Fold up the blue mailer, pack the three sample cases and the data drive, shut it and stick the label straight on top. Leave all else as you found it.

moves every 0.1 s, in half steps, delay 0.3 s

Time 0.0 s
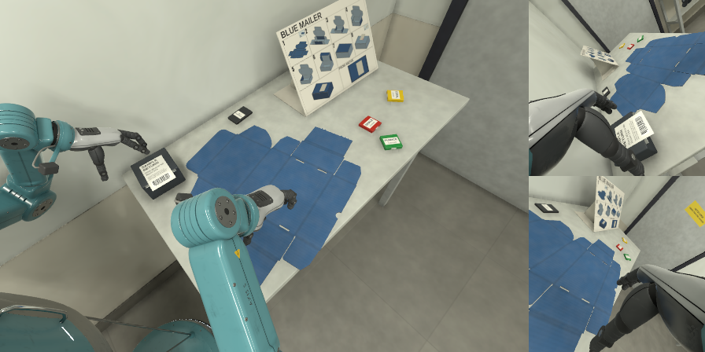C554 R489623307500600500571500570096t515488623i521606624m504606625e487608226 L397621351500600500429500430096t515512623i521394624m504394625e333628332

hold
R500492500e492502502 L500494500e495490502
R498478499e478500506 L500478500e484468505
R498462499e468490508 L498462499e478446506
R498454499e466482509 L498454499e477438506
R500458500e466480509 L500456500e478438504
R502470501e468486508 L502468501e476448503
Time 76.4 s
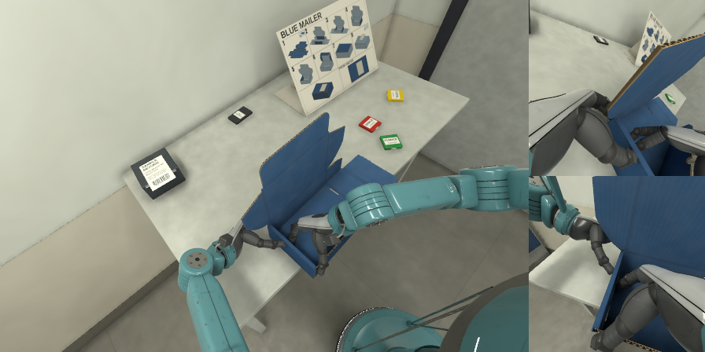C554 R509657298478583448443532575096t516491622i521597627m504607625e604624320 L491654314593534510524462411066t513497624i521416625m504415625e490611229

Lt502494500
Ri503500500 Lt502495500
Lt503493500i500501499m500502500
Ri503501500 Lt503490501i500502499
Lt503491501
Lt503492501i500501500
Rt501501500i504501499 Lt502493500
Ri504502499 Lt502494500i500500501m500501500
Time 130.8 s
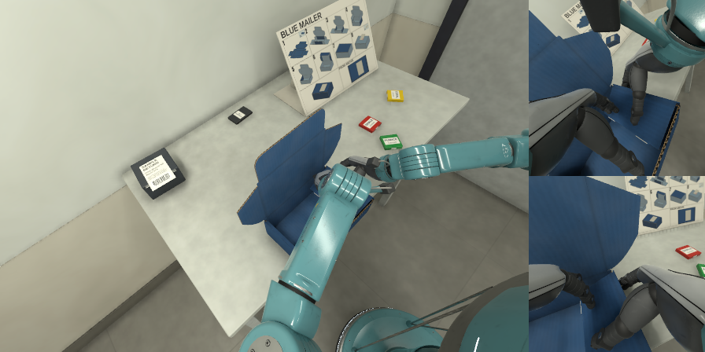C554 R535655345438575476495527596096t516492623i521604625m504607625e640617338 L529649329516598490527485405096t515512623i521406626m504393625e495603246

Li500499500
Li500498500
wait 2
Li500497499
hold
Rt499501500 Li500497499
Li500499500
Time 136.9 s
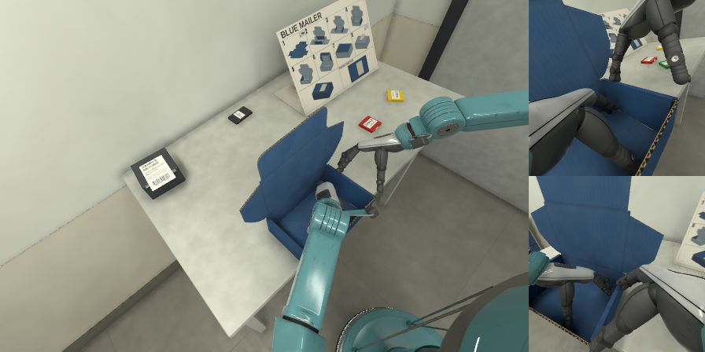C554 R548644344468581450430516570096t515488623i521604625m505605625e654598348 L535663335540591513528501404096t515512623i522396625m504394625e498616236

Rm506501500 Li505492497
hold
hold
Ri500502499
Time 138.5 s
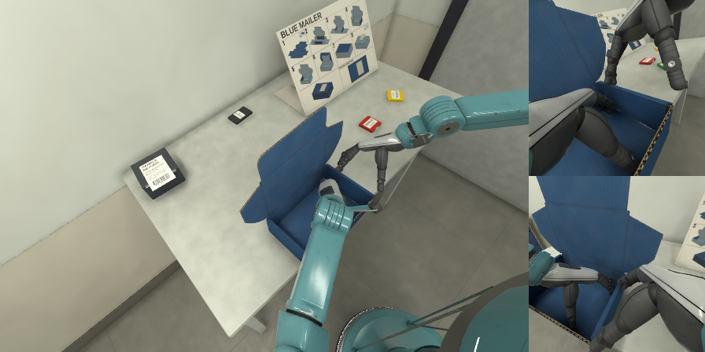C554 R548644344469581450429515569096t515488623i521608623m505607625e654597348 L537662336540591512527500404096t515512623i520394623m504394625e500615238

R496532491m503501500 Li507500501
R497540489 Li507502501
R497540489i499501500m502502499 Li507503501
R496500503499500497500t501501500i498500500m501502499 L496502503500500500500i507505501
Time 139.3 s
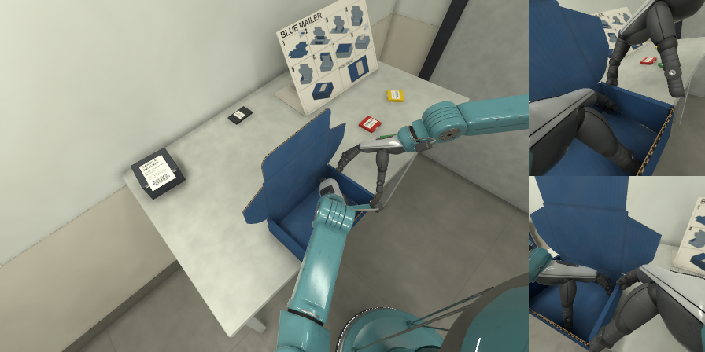C554 R548646346465581453429510570096t515488623i521605624m507605625e656599347 L537663337540591512529500404096t515512623i525401625m504394625e500615239

Rm499499500 Li501503501
Rm499499500
Ri501499500 Li500502500
Rm499500500 Li499501500
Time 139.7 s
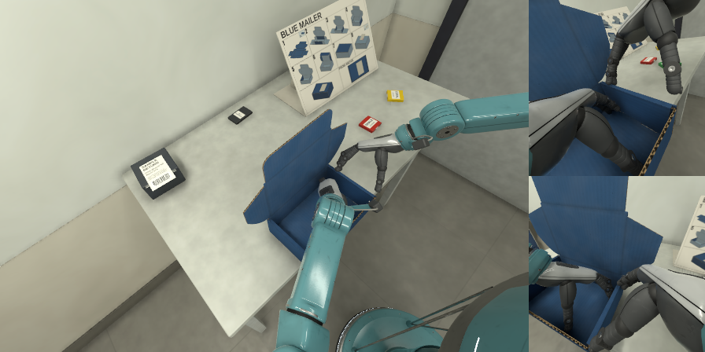C554 R548646345466581452429512570096t515489623i520605624m505606625e655599347 L537663337540591512528500404096t515512623i526405626m504394625e500615239

Li498500500
Ri501497501 Li498499500
Ri501495502 Li497499500
Ri500493502 Li497499500
Ri500492502 Li498492498
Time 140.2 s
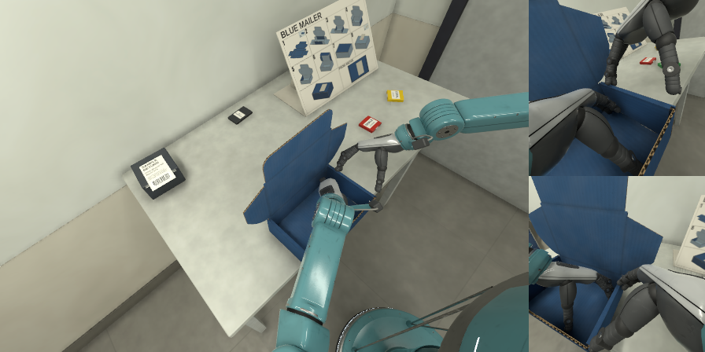C554 R548646345466581452429512569096t515489623i521605624m504605625e655598347 L537662337540591512528500404096t515512623i525407627m504394625e500615239

Li499489498
Ri499492502 Li500490498
Li500493498
Ri498493501 Li501495498
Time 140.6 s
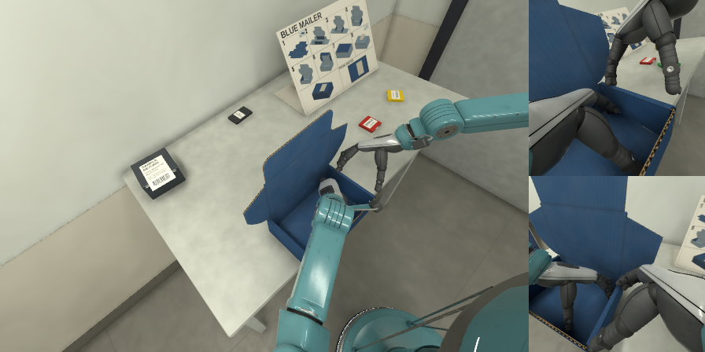C554 R548646345466581452429512569096t515489623i522601625m504605625e655598347 L537662337540591511528500404096t515512623i521405627m504394625e500615239

Ri498493501
Ri498493501 Li501495498
Ri498492502 Li501494498
Ri498492502
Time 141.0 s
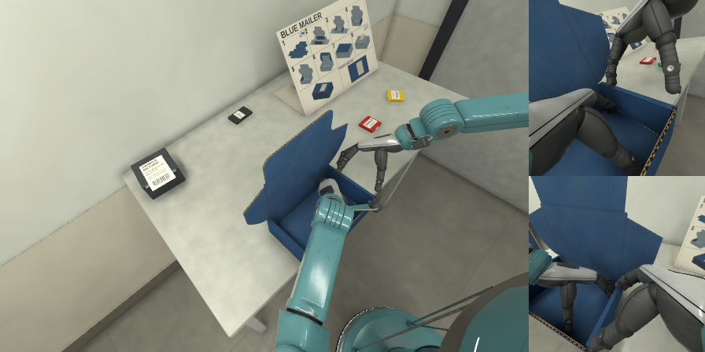C554 R548645345466581452429511569096t516489623i522597626m504605625e655598347 L537662337540591512528500404096t515512623i520397625m504394625e500615239

Ri498494501 Li502494498
Ri498496500 Li502495498
Ri498498499
Ri498499500
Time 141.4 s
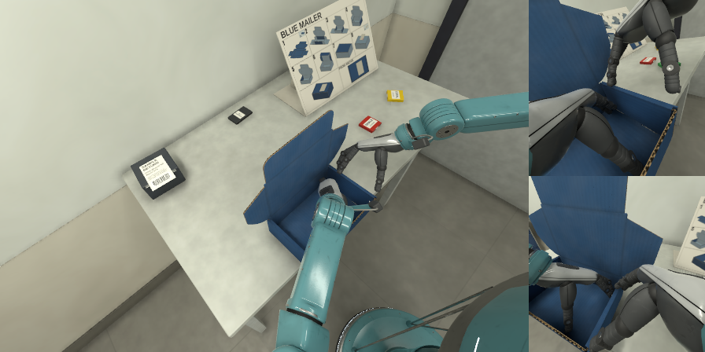C554 R548645346466581452429511569096t516489623i521594627m504605625e655598347 L537662337540591512528500404096t515512623i520394624m504394625e500615239

Ri498497500 L502500501
Ri498496501
hold
hold
Ri498498500 Li502497499
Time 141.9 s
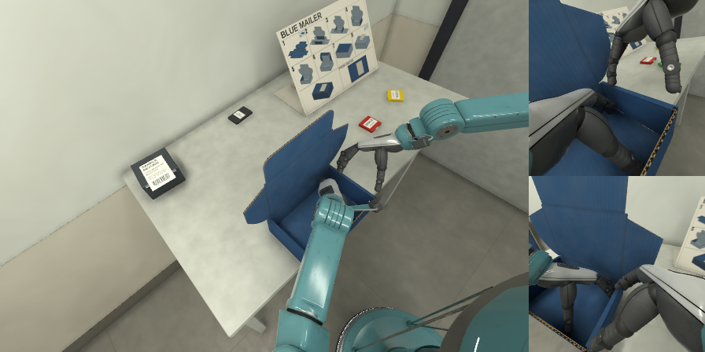C554 R548645345466581452429511569096t516489623i521594627m504605625e655598347 L537663337540591512528500404096t515512623i521394624m504394625e500615239

Ri498499500
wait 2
Rm501499501 Li503498499
Ri498499500
hold
Ri498500500
Li502499500
Rm502499500
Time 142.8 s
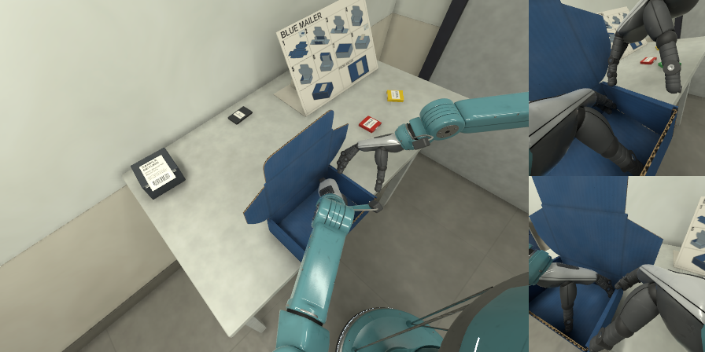C554 R548645345466581452429511569096t516489623i521594627m504605626e655598347 L537662336540591512528500404096t515512623i521393623m504394625e500615239

Ri499501499
Ri499502499
Rm502498500 Li502500500
Ri498499501
hold
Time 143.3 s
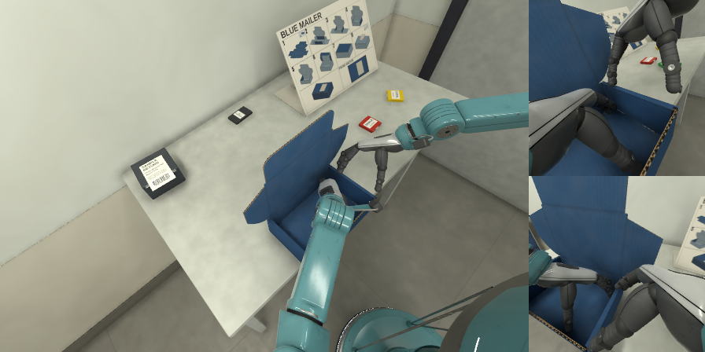C554 R548645345466581452429511569096t516489623i521595627m504605625e655598347 L537662336540591512528500404096t515512623i521393624m504394625e500615239

Ri498500500
Ri498502499
Ri498504498
Li502501500
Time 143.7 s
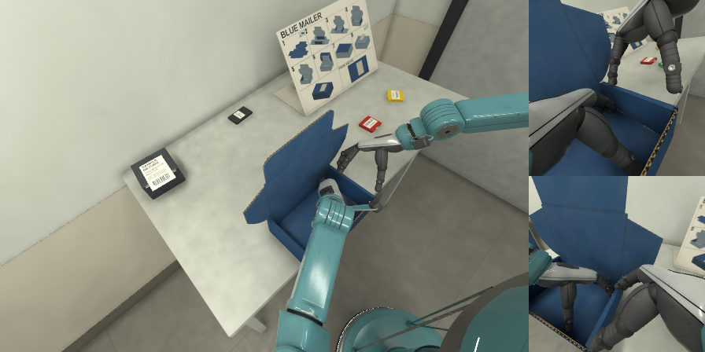C554 R548645345466581452429511569096t516489623i521594627m504605625e655598347 L537662337540591512528500404096t515512623i521394624m504394625e500615239

Ri498503499 Li502502500
Ri498501500m501498500 Li502503500
Ri498500500 Li502504501
Ri498499500 Li502504501
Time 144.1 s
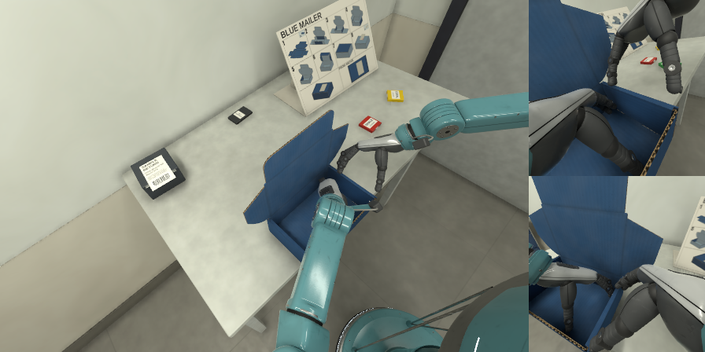C554 R548645345466581452429511569096t516489623i521596626m505605625e655598347 L537662337540591512528500404096t515512623i521394624m504394625e500615239

Li501505502
Ri498499501 Li501506502
Ri498498501m500500501 Li500506502
Ri498500500 Li500505501
Ri498502499 Li499504501
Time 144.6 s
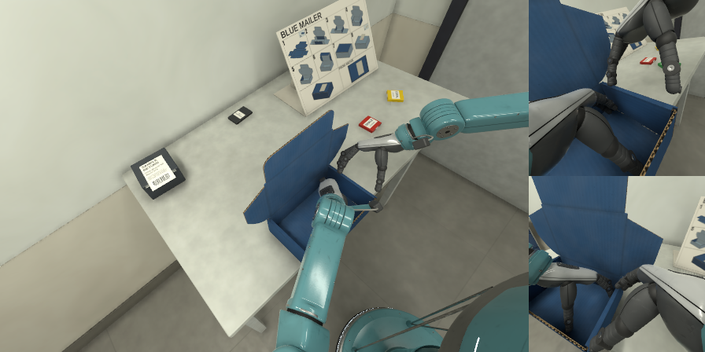C554 R548645345466581452429511569096t516489623i521596626m505604625e655598347 L537662337540591512528500404096t515512623i522399625m504394625e500615239

Ri498503499
Li499492499
Li500489497
Ri499503499m500500499 Li500490497
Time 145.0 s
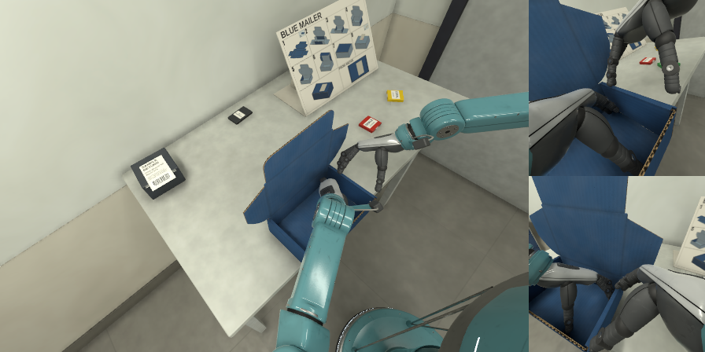C554 R548645345466581452429511569096t516489623i521596627m504604626e655598347 L537662337540591512528500404096t515512623i522406627m504394625e500615239

Li500493498
hold
Ri499502499m500501500 Li500492497
Ri499501500
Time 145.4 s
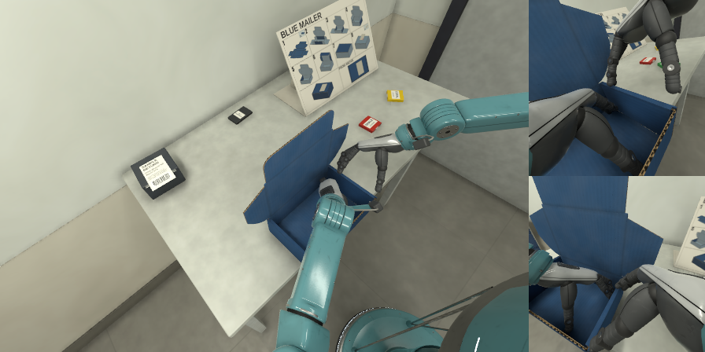C554 R548645345466581452429511569096t516489623i520597626m504604625e655598347 L537663336540591512528500404096t515512623i521399626m504394625e500615239

Li501494498
hold
Ri499500499 Li502495498
hold
hold
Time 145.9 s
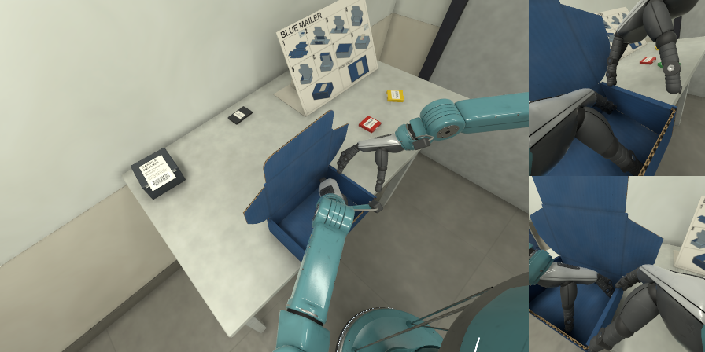C554 R548645345466581452429511569096t516489623i520597626m504605625e655598347 L537662336540591512528500404096t515512623i520395624m504394625e500615239

Ri499497501
Ri499495502 Li502497499
Ri499494502
hold
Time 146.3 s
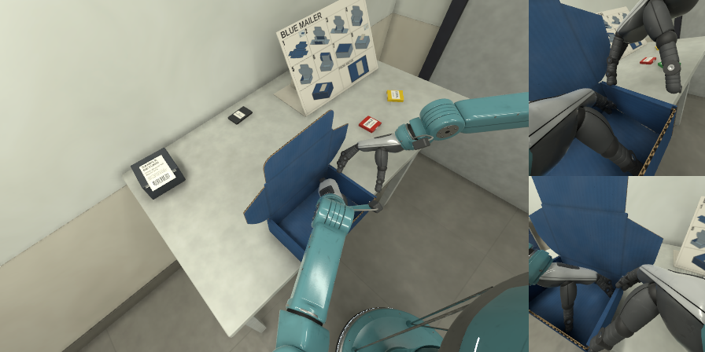C554 R548645345466581452429511569096t516489623i521598625m504605625e655598347 L537663336540591512528500404096t515512623i521393624m504394625e500615239

Ri500497500 Li502498499
hold
hold
hold
